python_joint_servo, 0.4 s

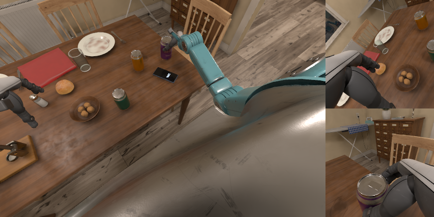R joints 20 23 9 85 10 -49 71, 599 -448 161, 63 32 -71, 45 -89 -1, 60, tips 15 8 125, 22 83 126, 4 82 125. L joints 55 36 -44 120 44 -93 38, 480 140 298, 0 0 -100, -94 34 0, 96, tips 15 12 123, 21 -106 124, 4 -106 125. Torso joints 359. Camera 102 -39 646, 38 -28 -88, -60 -80 0
right.servo_j([0.345, 0.401, 0.158, 1.488, 0.173, -0.858, 1.244])
right.gripper.move(0.060)
right.move_thumb(0.015, 0.008, 0.125)
right.move_index(0.022, 0.083, 0.126)
right.move_middle(0.004, 0.082, 0.125)
left.servo_j([0.960, 0.624, -0.769, 2.096, 0.763, -1.619, 0.661])
left.gripper.move(0.096)
left.move_thumb(0.015, 0.012, 0.123)
left.move_index(0.021, -0.106, 0.124)
left.move_middle(0.004, -0.106, 0.125)
torso.move(0.359)

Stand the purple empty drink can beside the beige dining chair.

right.servo_j([0.470, 0.373, 0.233, 1.224, -0.015, -0.750, 1.348])
right.gripper.move(0.045)
right.move_thumb(0.016, 0.019, 0.124)
right.move_index(0.021, 0.076, 0.125)
right.move_middle(0.004, 0.078, 0.124)
